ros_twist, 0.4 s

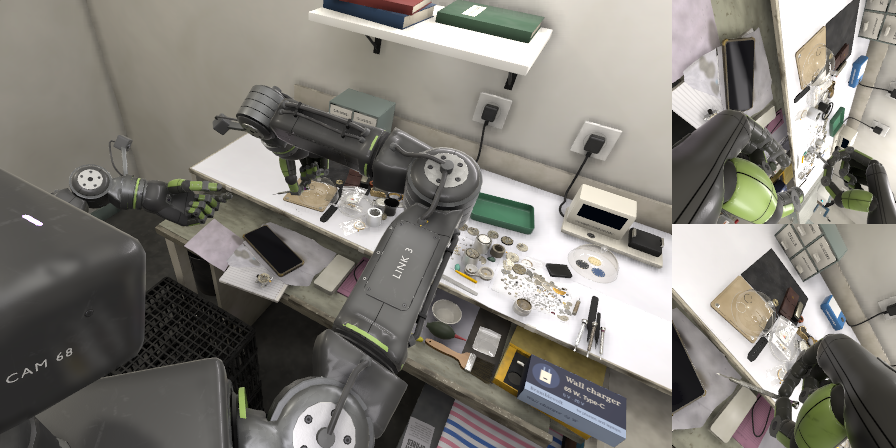R 521 -302 1047, -21 -14 -97, 80 -60 -9, 0, tips 17 37 106, 19 51 108, 6 44 67, -10 42 59, -22 41 54. L 545 -141 1048, -33 -90 28, -34 39 86, 12, tips 15 -28 124, 15 -66 125, 6 -44 74, -10 -40 66, -21 -39 60. Camera -110 -171 1544, 71 -23 -67, -25 -97 7

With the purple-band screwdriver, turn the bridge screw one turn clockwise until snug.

right_twist: {linear: {x: 0.030, y: -0.039, z: 0.089}, angular: {x: -0.20, y: 0.09, z: 0.66}}
right_gripper: {position: 0.000}
right_thumb: {thumb_x: 0.000, thumb_y: 0.000, thumb_z: 0.000}
right_index: {index_x: 0.000, index_y: 0.000, index_z: 0.000}
right_middle: {middle_x: 0.000, middle_y: 0.000, middle_z: 0.000}
right_ring: {ring_x: 0.000, ring_y: 0.000, ring_z: 0.000}
right_little: {little_x: 0.000, little_y: 0.000, little_z: 0.000}
left_twist: {linear: {x: 0.001, y: -0.152, z: 0.046}, angular: {x: 0.00, y: 0.00, z: 0.00}}
left_gripper: {position: 0.012}
left_thumb: {thumb_x: 0.000, thumb_y: 0.000, thumb_z: 0.000}
left_index: {index_x: 0.000, index_y: 0.000, index_z: 0.000}
left_middle: {middle_x: 0.000, middle_y: 0.000, middle_z: 0.000}
left_ring: {ring_x: 0.000, ring_y: 0.000, ring_z: 0.000}
left_little: {little_x: 0.000, little_y: 0.000, little_z: 0.000}
